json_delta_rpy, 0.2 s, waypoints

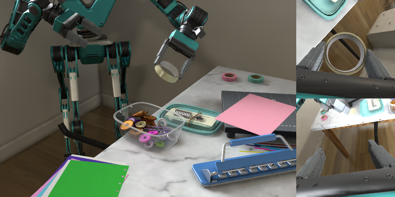R 490 -16 929, 38 80 -47, 84 -51 -17, 94. L 634 231 843, 41 -57 -72, -20 -82 53, 84. Camera 1710 -60 1271, -88 18 -44, 20 98 -1

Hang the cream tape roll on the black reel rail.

{"right": {"position": {"x": 17.5, "y": 19.4, "z": -4.9}, "rotation": {"roll": -5.5, "pitch": 2.7, "yaw": 0.9}}, "left": {"position": {"x": -11.0, "y": -24.4, "z": 4.2}, "rotation": {"roll": -8.3, "pitch": 3.9, "yaw": -1.8}, "grip": 0.79}}
